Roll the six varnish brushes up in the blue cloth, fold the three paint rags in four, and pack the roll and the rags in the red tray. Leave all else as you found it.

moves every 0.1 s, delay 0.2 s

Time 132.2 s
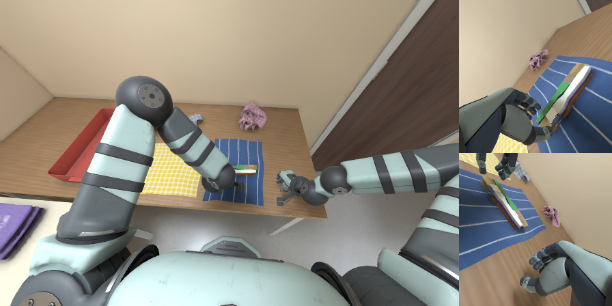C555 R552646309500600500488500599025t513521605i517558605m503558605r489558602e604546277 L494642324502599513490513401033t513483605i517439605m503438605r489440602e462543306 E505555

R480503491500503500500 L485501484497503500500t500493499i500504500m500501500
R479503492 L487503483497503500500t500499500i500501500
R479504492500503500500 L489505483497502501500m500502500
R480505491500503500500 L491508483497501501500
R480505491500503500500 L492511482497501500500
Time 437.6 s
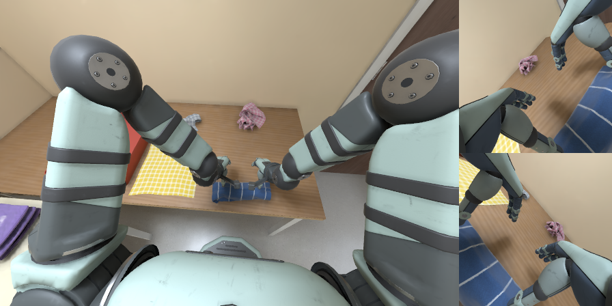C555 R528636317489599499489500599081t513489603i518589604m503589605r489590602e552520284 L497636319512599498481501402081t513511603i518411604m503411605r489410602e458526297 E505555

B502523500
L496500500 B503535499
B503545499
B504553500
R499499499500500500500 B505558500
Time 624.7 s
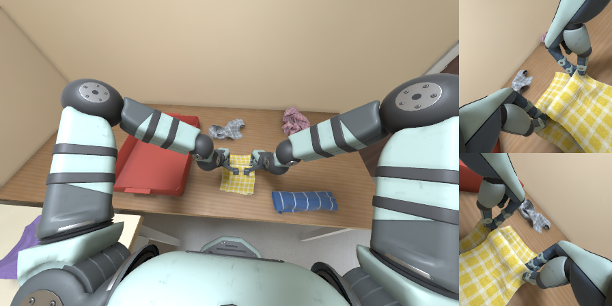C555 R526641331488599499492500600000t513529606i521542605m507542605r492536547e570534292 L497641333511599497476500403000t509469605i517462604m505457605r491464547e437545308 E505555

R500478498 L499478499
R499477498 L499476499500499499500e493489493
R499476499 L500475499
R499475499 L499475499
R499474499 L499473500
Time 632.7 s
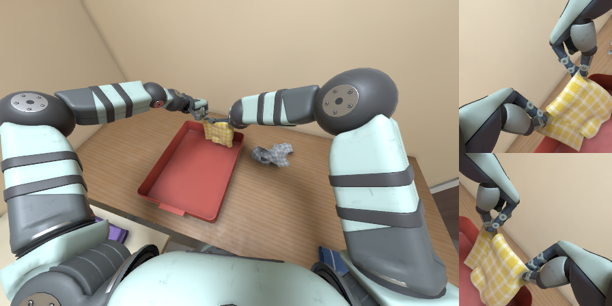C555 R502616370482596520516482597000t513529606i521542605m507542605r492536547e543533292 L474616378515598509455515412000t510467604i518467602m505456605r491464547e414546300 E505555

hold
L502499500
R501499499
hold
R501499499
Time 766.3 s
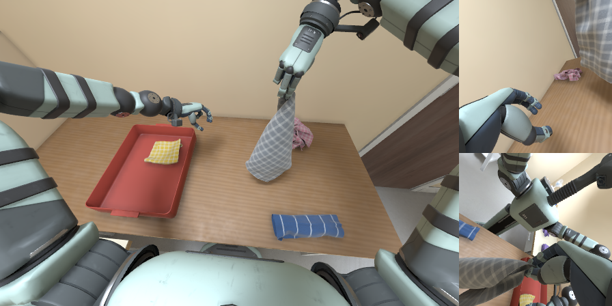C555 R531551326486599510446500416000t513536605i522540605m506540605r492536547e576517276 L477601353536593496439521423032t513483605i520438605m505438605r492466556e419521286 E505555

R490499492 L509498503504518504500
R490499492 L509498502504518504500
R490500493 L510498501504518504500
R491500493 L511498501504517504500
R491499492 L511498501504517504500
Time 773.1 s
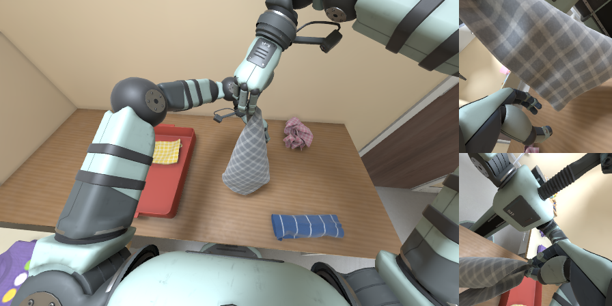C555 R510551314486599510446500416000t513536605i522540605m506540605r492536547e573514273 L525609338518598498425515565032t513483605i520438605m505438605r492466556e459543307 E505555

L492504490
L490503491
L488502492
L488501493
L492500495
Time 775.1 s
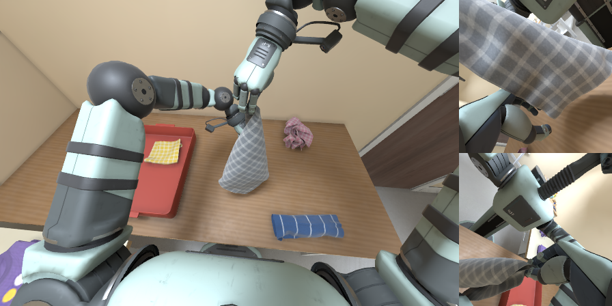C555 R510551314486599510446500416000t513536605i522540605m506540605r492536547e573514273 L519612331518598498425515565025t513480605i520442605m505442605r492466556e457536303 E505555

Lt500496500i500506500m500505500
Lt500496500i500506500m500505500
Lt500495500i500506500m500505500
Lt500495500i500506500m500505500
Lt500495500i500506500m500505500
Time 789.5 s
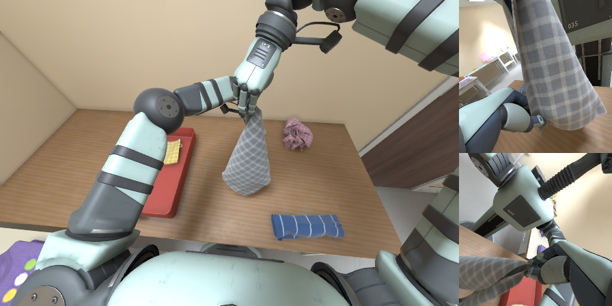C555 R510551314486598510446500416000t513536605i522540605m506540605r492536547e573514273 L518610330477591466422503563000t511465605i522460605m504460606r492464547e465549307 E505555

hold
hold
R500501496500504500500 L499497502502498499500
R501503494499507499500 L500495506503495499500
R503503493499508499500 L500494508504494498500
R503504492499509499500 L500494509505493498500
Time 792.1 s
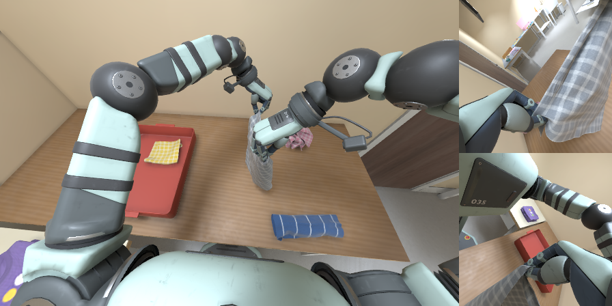C555 R521573299499600503400499490000t513536605i523540605m506539605r492536547e599518254 L526588354499600496401500515000t512465605i522460605m504461605r492464547e458536304 E505555

R503513493499509499500 L504488504502497500500
R503511493499508499500 L503489504502497499500
R501506494 L501492503502498499500
hold
hold
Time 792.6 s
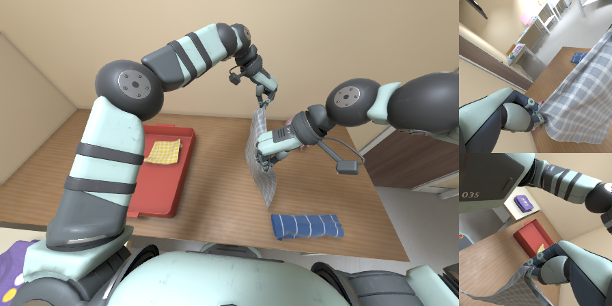C555 R523580297500600501400500508000t513536605i522540605m506539604r492536547e602520251 L529582356500600499401500510000t514463604i524457606m504462605r492464547e461535302 E505555

hold
hold
hold
hold
hold
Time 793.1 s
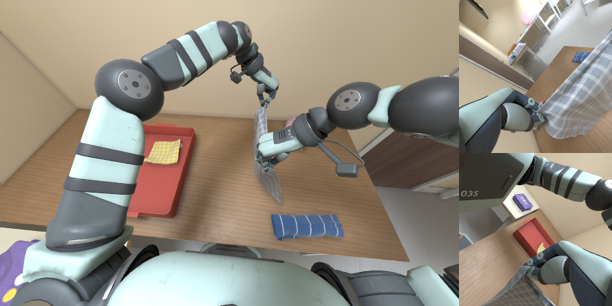C555 R523581297500600502400500509000t513536605i522540605m506539604r492536547e602520251 L529581356500600500400500510000t515463604i525456606m504462604r492464547e461534302 E505555

hold
hold
hold
hold
hold
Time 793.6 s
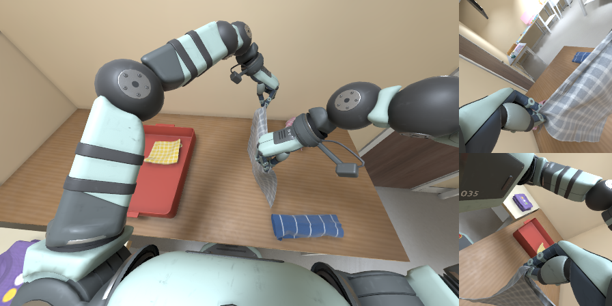C555 R523581297500600502400500509000t513536605i522540605m506539604r492536547e602520251 L529581356500600500400500510000t515463604i525456606m504462604r492464547e461534302 E505555

hold
hold
hold
hold
hold
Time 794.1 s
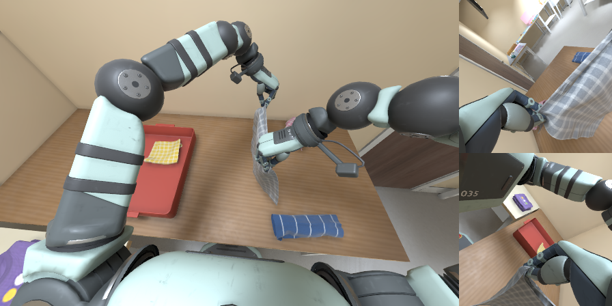C555 R523581297500600502400500509000t513536605i522540605m506539604r492536547e602520251 L529581356500600500400500510000t515463604i525456606m504462604r492464547e461534302 E505555

hold
hold
hold
hold
hold
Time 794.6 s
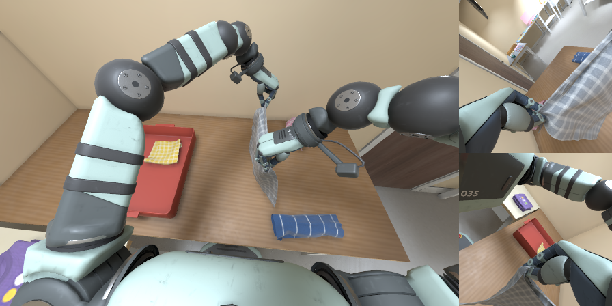C555 R523581297500600502400500509000t513536605i522540605m506539604r492536547e602520251 L529581356500600500400500510000t515463604i525456606m504462604r492464547e461534302 E505555

hold
hold
hold
hold
hold
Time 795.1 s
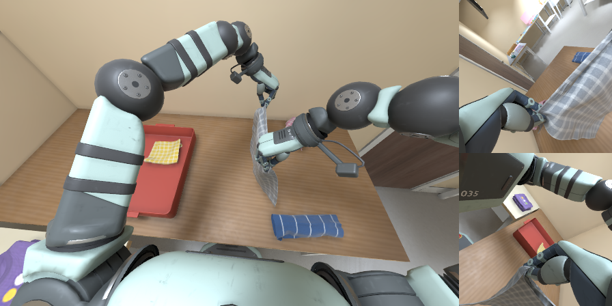C555 R523581297500600502400500509000t513536605i522540605m506539604r492536547e602520251 L529581356500600500400500510000t515463604i525456606m504462604r492464547e461534302 E505555

hold
hold
hold
hold
hold
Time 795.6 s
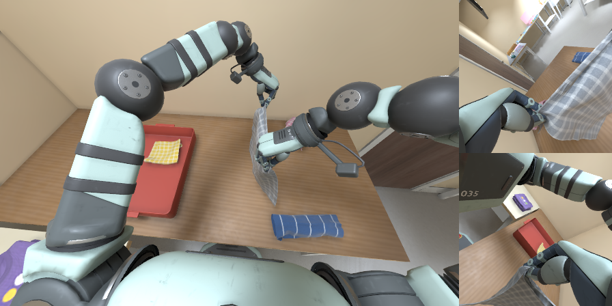C555 R523581297500600502400500509000t513536605i522540605m506539604r492536547e602520251 L529581356500600500400500510000t515463604i525456606m504462604r492464547e461534302 E505555

hold
hold
hold
hold
hold
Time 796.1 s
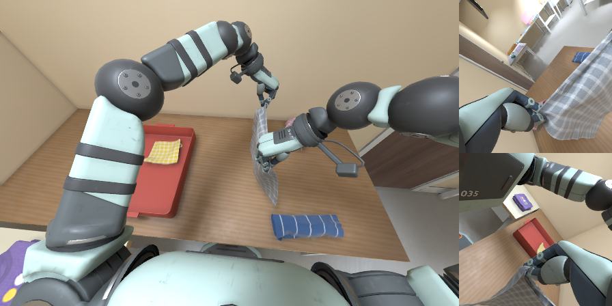C555 R523581297500600502400500509000t513536605i522540605m506539604r492536547e602520251 L529581356500600500400500510000t515463604i525456606m504462604r492464547e461534302 E505555

hold
hold
R499501497 L497499500
R499501499 L497499498
R499500500 L497499497
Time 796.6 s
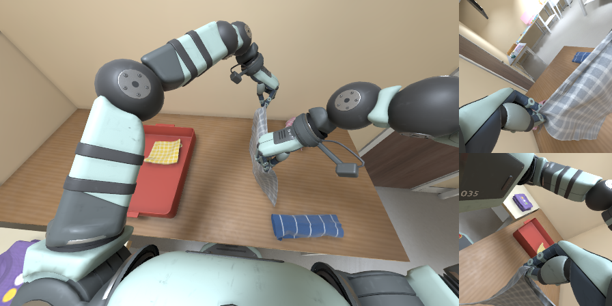C555 R523581297500600502400500509000t513536605i522540605m506539604r492536547e602520251 L529581356500600500400500510000t515463604i525456606m504462604r492464547e461534302 E505555

R499500501 L497499497
R499500500499500500500 L498499497
hold
hold
hold
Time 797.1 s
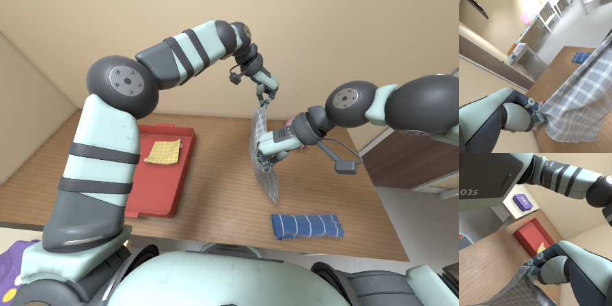C555 R524581298500600500400500509000t513536605i522540605m506539604r492536547e602520252 L529581355500600500400500509000t514463604i524457606m504462604r492464547e460533302 E505555

R498499499
hold
hold
hold
hold
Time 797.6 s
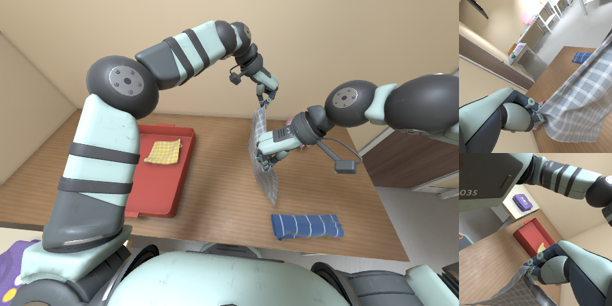C555 R523581298500600500400500509000t513536605i522540605m506539604r492536547e602520252 L529581355500600500400500509000t514463604i524457606m504462604r492464547e460533302 E505555

hold
R497509499 L496509499
R495518499 L493518499
R491519500499500499500 L490519500
R488516500 L487516500500500499500e489508506
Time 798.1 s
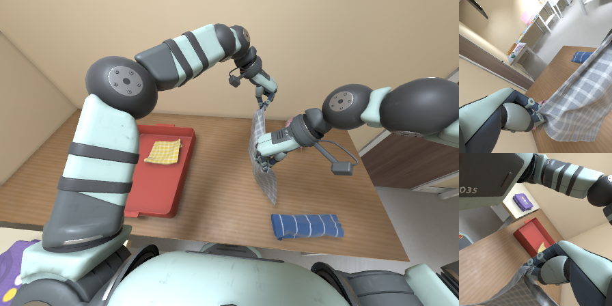C555 R523584298500600500400500509000t513536605i522540605m506539604r492536547e601520253 L528584355500600500400500509000t514463604i524457606m504462604r492464547e459533302 E505555

R483512500500500498500 L482512500500500497500
R477509500500500497500 L477509500500500496500
R471508501500500496500 L471507501500500496500
R468508501500500496500 L468508502499500496500m500509495
R468509501500500496500 L468509502499500496500
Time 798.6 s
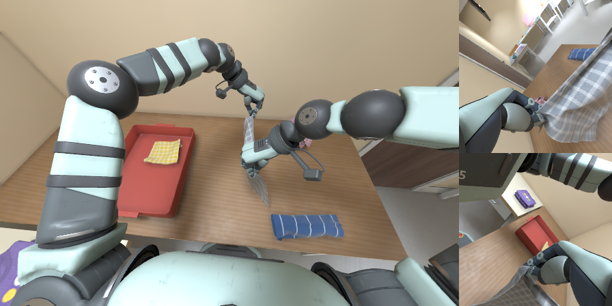C555 R514591299504600499400504509000t513536605i522540605m506539604r492536547e594518261 L519591356504600500401504509000t514463604i524457606m504463604r492464547e449536304 E505555

R470511501500500497500 L470510502500500496500
R471512501499500497500e469501522 L471512501500500496500
R472513501499500496500e467502521 L472513501499500495500
R472515501500500496500 L472514502499500495500
R473516501500500497500 L473515501500500496500
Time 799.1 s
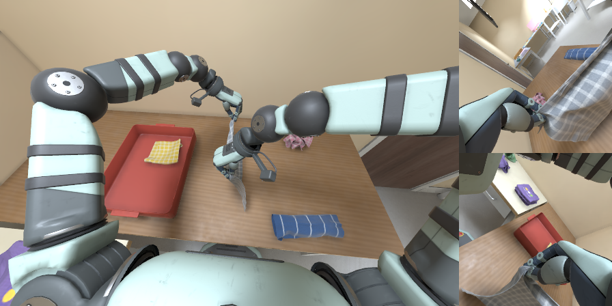C555 R498598300511599498401511508000t513536605i523540605m506539604r492536547e577515272 L503598357512599499401512509000t514463604i524457606m504463604r492464547e433538304 E505555

R475516500500500498500 L474517501
R477517500 L476517501
R479519501 L479518501500500500500
R481519500 L481519501
R482519500500501501500 L482519501500500501500
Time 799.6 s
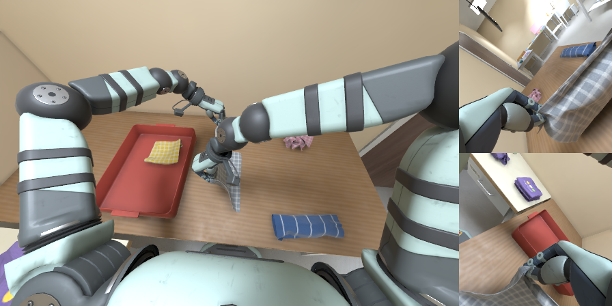C555 R484607301516599498402516508000t513536605i523540605m506539604r492536547e559517280 L489607359517598499402517509000t514463604i524457606m504463604r492464547e423544303 E505555

R484519500500501502500 L483518500500500502500
R486519500500500503500 L486518500500500503500
R488519500501500504500 L488518500501500505500
R491518500501500505500 L490517500501500505500e503508504
R493516500500500505500 L492515500500500504500
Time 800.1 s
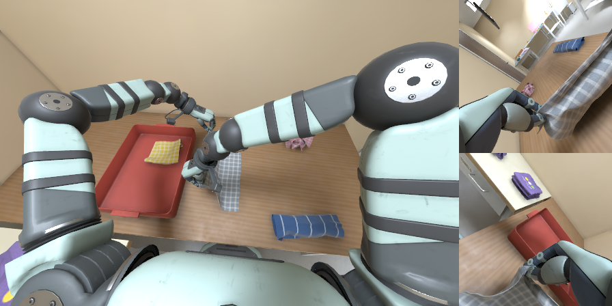C555 R474618302513599498401513509000t513536605i523540605m506539604r492536547e549524287 L479618359514599498401514509000t514463604i524457606m504463604r492464547e419548303 E505555

R496509499 L496509500500500503500
R499503499 L499503499
R501500498
hold
hold
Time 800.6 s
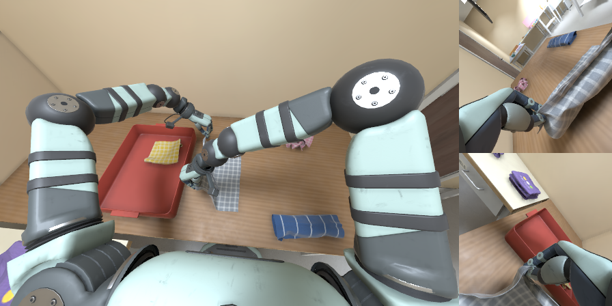C555 R471624302508600499401508509000t513536605i522540605m506539604r492536547e546529290 L476624360509600499401509509000t514463604i524457606m504463604r492464547e420550304 E505555

hold
hold
R507502498501500503500 L508502498501500504500
R514506497503500507500 L515505497503500508500
R519507497503500509500 L520507497504500510500
R521508497503500509500 L521507497504500510500
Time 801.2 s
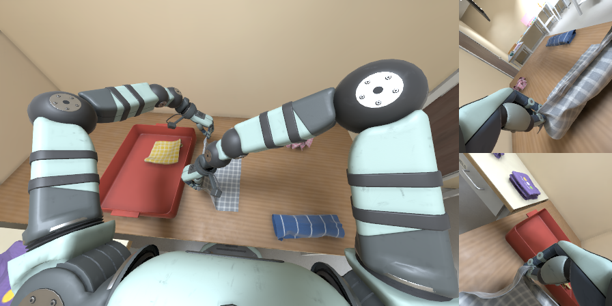C555 R473624302505600500401505509000t513536605i522540605m506539604r492536547e549530291 L478624360505600500401505509000t514463604i524457606m504463604r492464547e422549305 E505555

R521509497504501509500e531516508 L522508496505500509500
R521509497504501508500 L521509496506500509500
R522509496504500508500 L522509496507501509500
R523510496505500508500 L523510496507501509500
R523513497505501509500 L523512495507501509500
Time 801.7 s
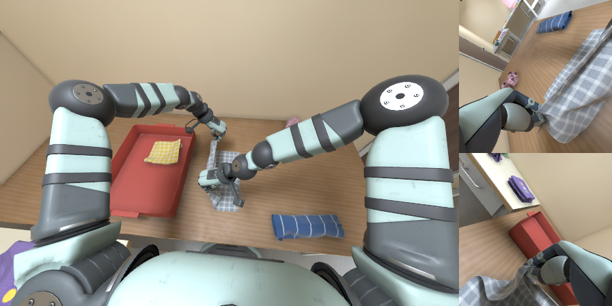C555 R483630301489599507401488509000t513536605i522540605m506539604r492536547e563536294 L488630359487599510401486509000t514463604i524457606m504463604r492464547e433545307 E505555

R521515497505501509500 L522514496507502509500
R520516497505501508500 L520516497507502510500
R518517498505501508500 L518518497507502509500
R516518498505501508500 L515518496507502508500e526511503
R514519498504501507500 L513518496506502507500
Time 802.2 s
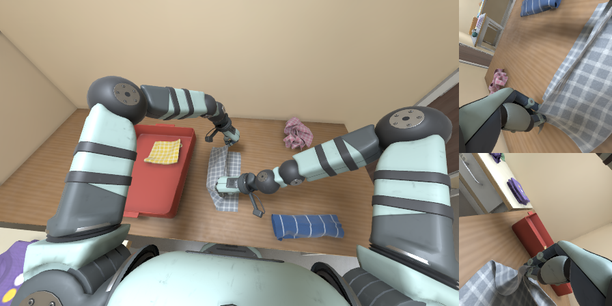C555 R494637300473595516405471509000t513536605i523540605m506539604r492536547e581550295 L499637358470593523406468509000t514463604i524457606m504463604r492464547e448544308 E505555

R511519498503501505500 L511518497504501506500t501480491
R509518498503501504500 L509518498504501505500
R507516498503501504500 L507517498504502505500
R506515499503501504500 L505515498503501504500
R503509499 L503508498
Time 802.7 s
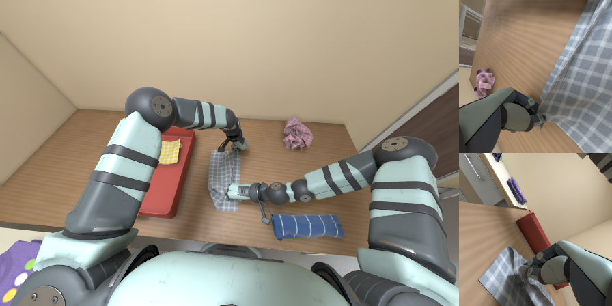C555 R500648299463590523409460508000t513536605i523540605m506539604r492536547e592567292 L506648357461586533411456508000t514463604i524457606m504463604r492464547e461550309 E505555

hold
hold
hold
hold
hold
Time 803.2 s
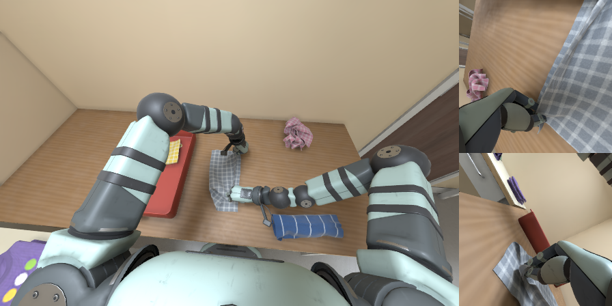C555 R502651299461589525410458508000t513536605i523540605m506539604r492536547e595573291 L507651357458584535412453508000t514463604i524457606m504463604r492464547e465552309 E505555

L499499500
hold
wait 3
R495488500498501499500 L494488500500500496500
R490477500495502497500 L489476501500500491500
R487472501495502496500e492469504 L487471501500499488500
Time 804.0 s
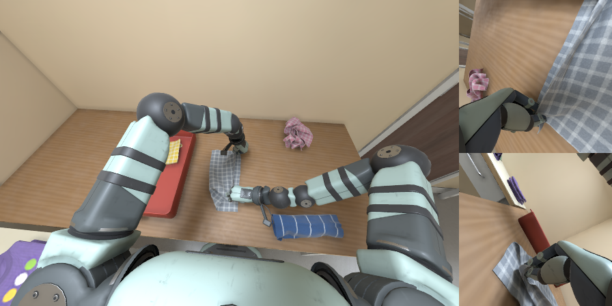C555 R502651299461589525410458508000t513536605i523540605m506539604r492536547e595573291 L507651357458584535412453508000t514463604i524457606m504463604r492464547e465552309 E505555

R488471502495502496500 L486471501500499488500
R492470503494502497500 L487470502500499488500
R494470503493503497500 L489469503500499487500
R495470503493503496500 L490469504500499486500
R496469504493503496500 L490469504500499486500e464498494
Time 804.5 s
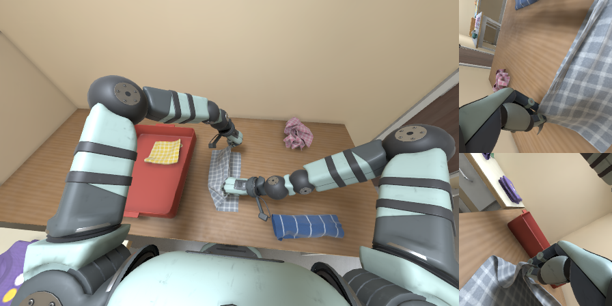C555 R497637301467593517408464515000t513536605i523540605m506539604r492536547e590556292 L501637358476591534404472506000t514463604i524457606m504464604r492464547e447543308 E505555

R498469505494503496500 L493469505500498486500
R500469505494503497500 L496470505501497487500
R504469506497504500500 L499469506501495493500
R510469508500505503500 L502468507501492498500
R517467509501506504500 L505467509501490500500
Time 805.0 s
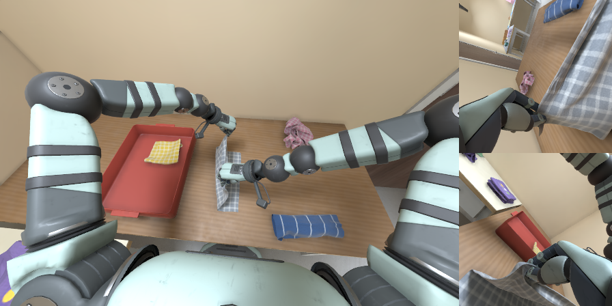C555 R496620304474596508407473525000t513536605i523540605m506539604r492536547e586536286 L498620361499594534400498503000t514463604i524457606m504464604r492464547e429540304 E505555

R522467511502506504500 L506468510501490500500
R525469513502505505500 L504469512501490500500
R527471515501505505500 L503470513501490500500
R528473517502506504500 L504472513501490500500
R529475517502506504500e524508476 L504475513501489501500
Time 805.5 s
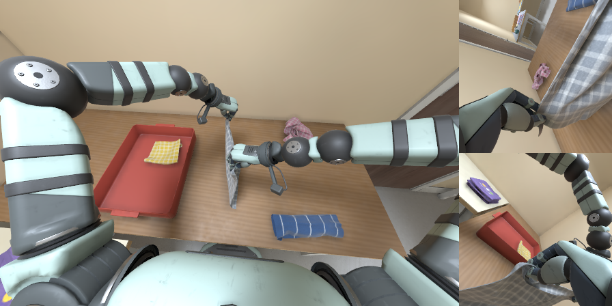C555 R505603310468594512412466533000t513536605i523540605m506539604r492536547e597529273 L499602367495593535401500485000t514463604i524457606m504464604r492464547e431532300 E505555

R528480517502505504500 L503479512501489501500
R527484518502505504500 L502484511501489500500
R524487519502506503500 L501487510501488500500
R522489520502506503500 L500489510501486500500
R522491521502506504500 L500490509500485500500e516502502
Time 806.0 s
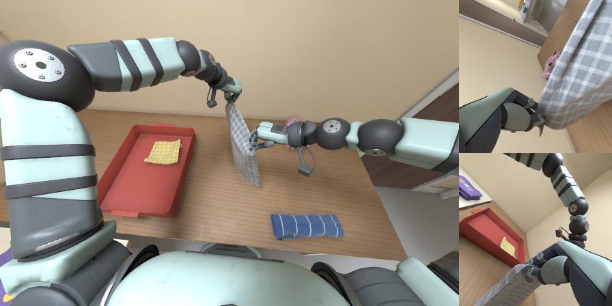C555 R520590320462591519419458541000t513536605i523540605m506539604r492536547e610533260 L501590375487593535406499466000t514463604i524457606m504465604r492464547e438527299 E505555

R522491522502506504500 L501491508500485500500
R521492523503505503500 L500492508500486500500
R521493523503505503500 L500492508500486500500
R520494523502505503500 L499494507500487500500
R519495523502505503500 L499495506501488500500
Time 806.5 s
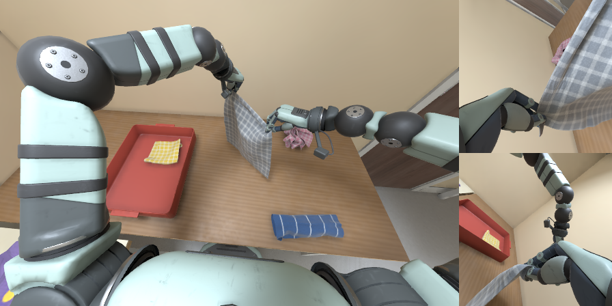C555 R533585333459587527427451547000t513536605i523540605m506539604r492536547e614537256 L501585380478593530419499442000t515463604i524457606m504465604r492464547e447526298 E505555

R518496522502505502500 L499496506501488500500
R517497522502505502500 L499497506500488500500
R516497521502504503500 L498498506500489500500
R515498519502504502500 L498499505500490500500
R509499511 L498499502500494500500
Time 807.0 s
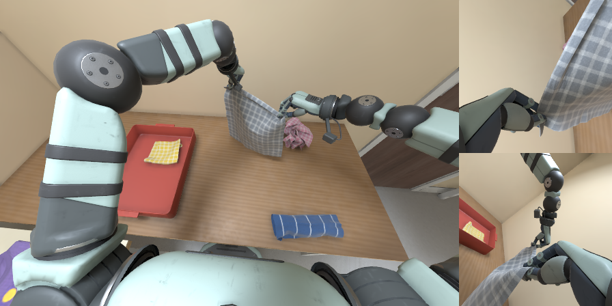C555 R544583346457584534434445551000t513536605i523540605m506540604r492536547e614540258 L502582384471593524435500424000t515463604i524457606m504465604r492464547e457528298 E505555

hold
hold
hold
R499499499
hold
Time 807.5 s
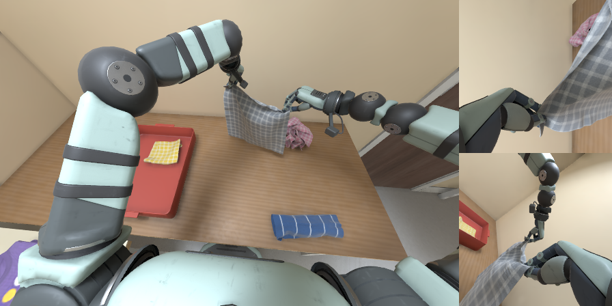C555 R548583352456582537437443553000t513536605i523540605m506540604r492536547e614541260 L501582385469593521442500418000t515463604i524457606m504465604r492464547e461529298 E505555

hold
hold
L498499498
hold
L497499498
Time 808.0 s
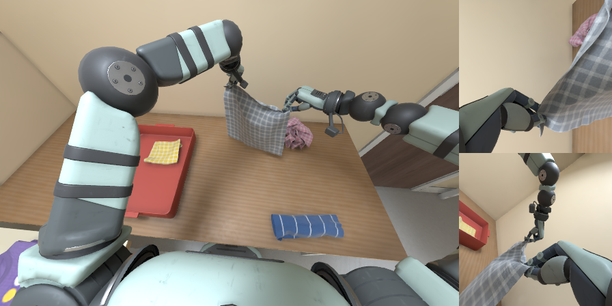C555 R548583352456582537437443553000t513536605i523540605m506540604r492536547e614541260 L501582385469593521442500418000t515463604i524457606m504465604r492464547e462529298 E505555

hold
hold
hold
hold
hold
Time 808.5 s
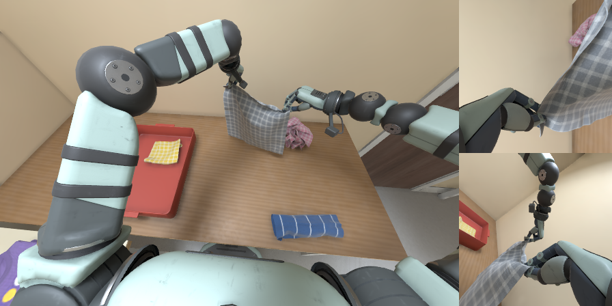C555 R548583352456582537437443553000t513536605i523540605m506540604r492536547e614541260 L501582385469593522442500418000t515463604i524457606m504465604r492464547e461529298 E505555

hold
hold
hold
hold
hold
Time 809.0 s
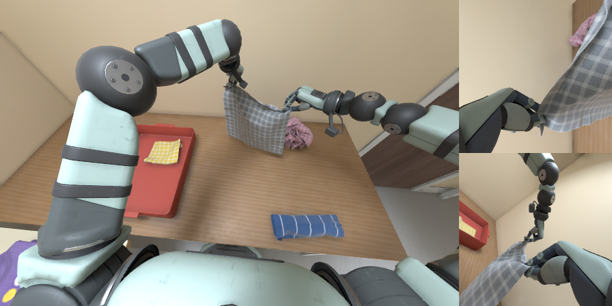C555 R548583352456582537437443553000t513536605i523540605m506540604r492536547e614541260 L501582385469593522442500418000t515463604i524457606m504465604r492464547e461529298 E505555

hold
hold
hold
hold
hold
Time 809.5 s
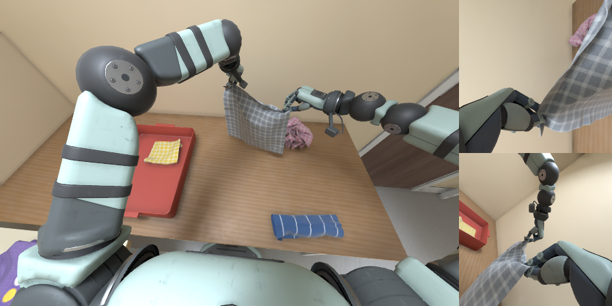C555 R548583352456582537437443553000t513536605i523540605m506540604r492536547e614541260 L501582385469593522442500418000t515463604i524457606m504465604r492464547e461529298 E505555

hold
hold
hold
hold
hold
hold
